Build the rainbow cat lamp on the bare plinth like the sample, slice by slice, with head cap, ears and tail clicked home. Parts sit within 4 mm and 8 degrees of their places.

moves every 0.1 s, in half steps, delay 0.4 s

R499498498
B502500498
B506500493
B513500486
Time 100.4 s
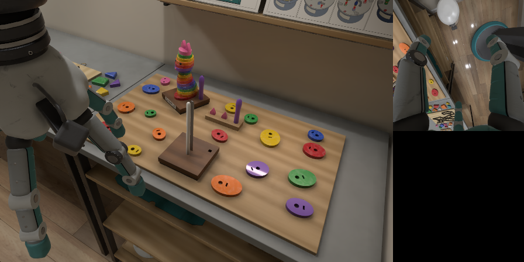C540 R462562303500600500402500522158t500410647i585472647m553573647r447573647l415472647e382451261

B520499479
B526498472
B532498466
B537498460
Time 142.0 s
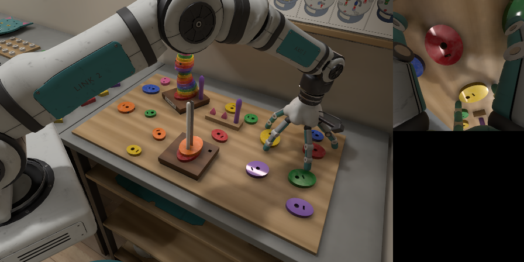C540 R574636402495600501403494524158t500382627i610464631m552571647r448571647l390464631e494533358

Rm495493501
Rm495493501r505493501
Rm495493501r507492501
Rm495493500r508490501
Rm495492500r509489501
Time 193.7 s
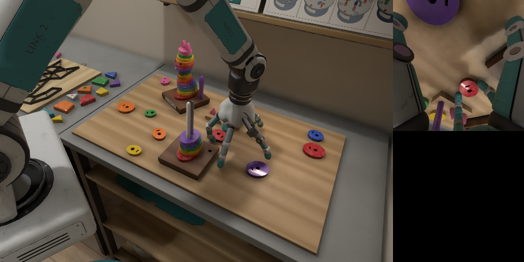C540 R528636401496600504422495563131t500382627i609464631m530542646r470541646l391464631e470503356

Rr503496499
Rr504495499
Rr504495499
hold
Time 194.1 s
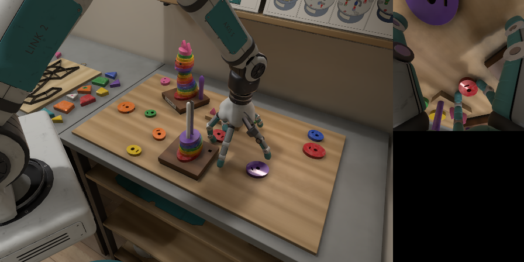C540 R528636401495600503422494563128t500382627i609464631m529540647r470539646l391464631e470503356

Rr502500500
Rm497495499r501501500
Rm494493499r505497501
Rm493492499r506499502
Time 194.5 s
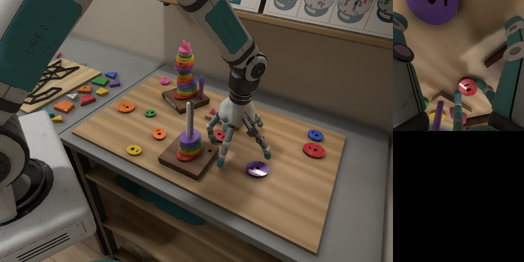C540 R528636401495600503422494563125t500382627i609464631m529539648r472536645l391464631e470503356

Rr508500502
Rm494494499r510501501
Rr511500500
Rr512498499
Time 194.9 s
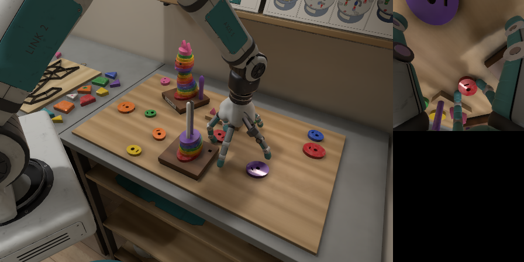C540 R528636401495600503422494563125t500382627i609464631m529538647r472536646l391464631e470503356

Rr512496498
Rr513495497
hold
hold
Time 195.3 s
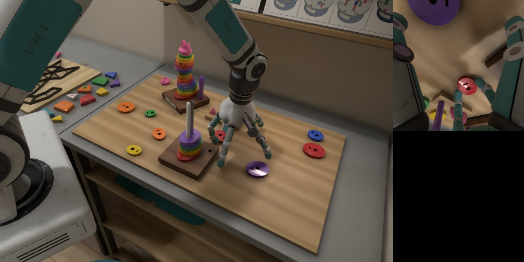C540 R528636401496600504422494563122t500382627i609464631m529533647r473536648l391464631e470503356

R499486492
R500470485500496500500
R505456470500492500500
R507452451500488500500
R512454432500482500500
R513462414500478500500
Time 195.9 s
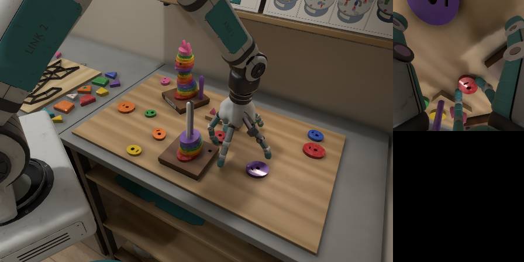C540 R528635401496600504422494563120t500382627i609464631m531532647r476534647l391464631e470503355

R515474402500476500500
R515486398498474501500
R515502402498476501500
R514514411500480500500
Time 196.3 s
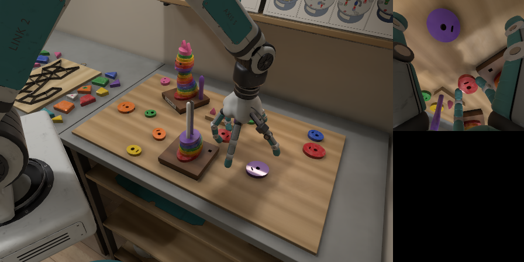C540 R530626391496600503417494555120t500382627i609464631m531532647r476533647l391464631e466497348

R514522425500484500500
R513524438499488498500
R506526454
R503524471
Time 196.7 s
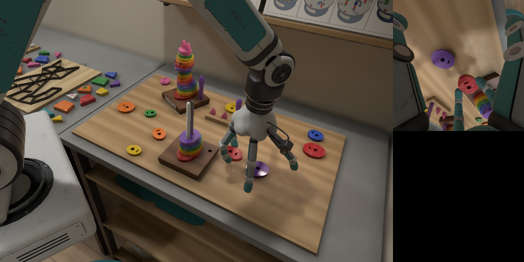C540 R533623370495600502408494539120t500382627i609464631m531532647r476533647l391464631e465493339

R503514486498500501500
R500504496
hold
hold
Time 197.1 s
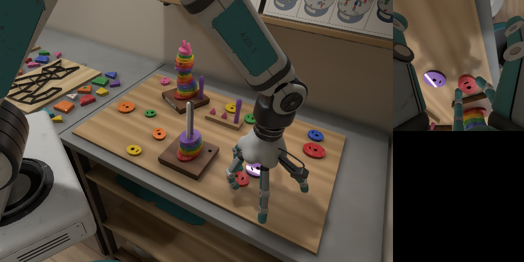C540 R536628356495600502405495530120t500382627i609464631m531532647r476533647l391464631e468495334

hold
hold
hold
hold
